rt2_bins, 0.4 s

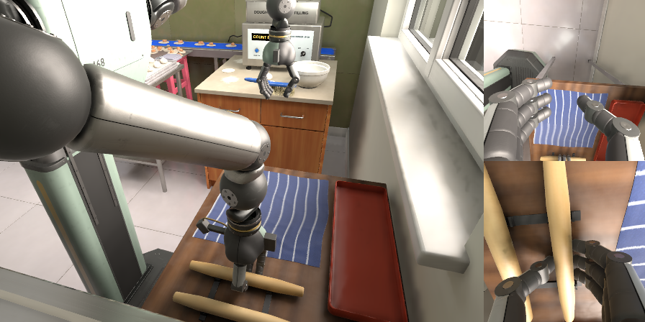R 481 -173 22, 0 0 -100, -5 100 0, 18, tips 0 -19 144, 23 17 146, 0 17 146, -23 17 146. L 418 322 228, 1 0 -100, 100 5 1, 34, tips 0 27 145, 23 -25 147, 0 -25 147, -23 -25 147. Base. Camera 609 -531 557, -28 78 -55, 94 33 -2

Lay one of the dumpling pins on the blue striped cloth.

0 130 137 148 128 128 144 248 128 128 128 128 128 128 128 128 128 128 127 128 128 128 128 128 128 128 185 128 128 128 128 128 128 128 128 128 128 128 128 128 128 128
